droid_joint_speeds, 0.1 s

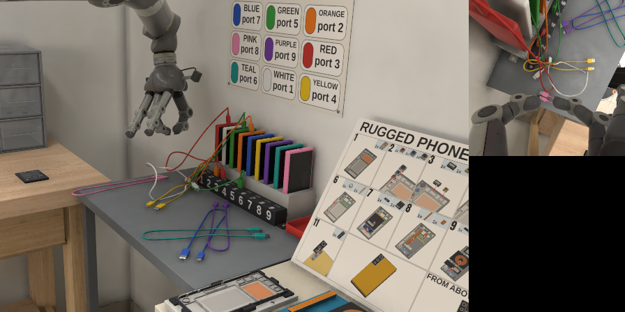R joints 13 84 60 51 138 -101 62, 753 56 130, -11 -23 -97, -99 -4 12, 19, tips 0 -22 157, 30 125 157, 0 20 160, -30 124 158. Torso joints 919. Base. Camera -263 -810 473, 80 53 -29, 56 -83 4

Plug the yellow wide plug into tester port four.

[-0.25, 0.22, -0.09, -0.82, 0.43, -0.33, 0.47, 0.87, 0.000, 0.000, 0.000, 0.000, 0.000, 0.000, 0.000, 0.000, 0.000, 0.000, 0.000, 0.000, 0.000, 0.000, 0.000, 0.00]
